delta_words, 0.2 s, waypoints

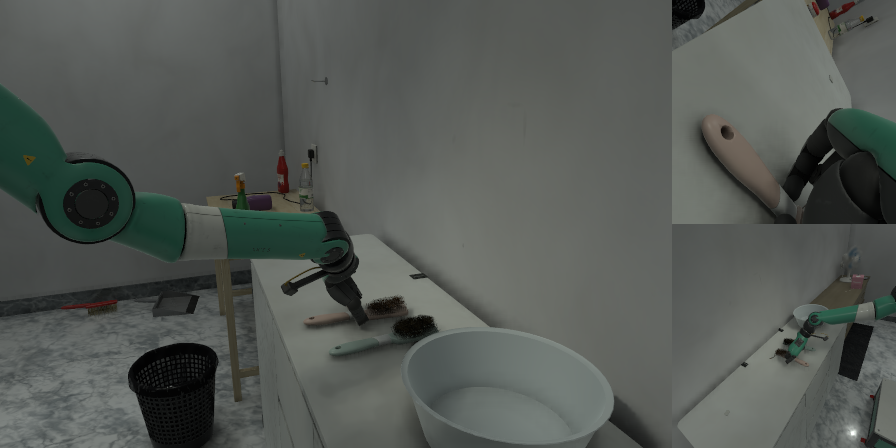R 37 471 940, 46 88 10, -20 0 98, 6, tips 24 38 133, 27 73 135, 9 55 80. Camera 477, -1 28 96, 100 3 0

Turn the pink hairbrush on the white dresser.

R left 6 up 1 away 7 cw 8 close 6t501506498i501494498m500500501
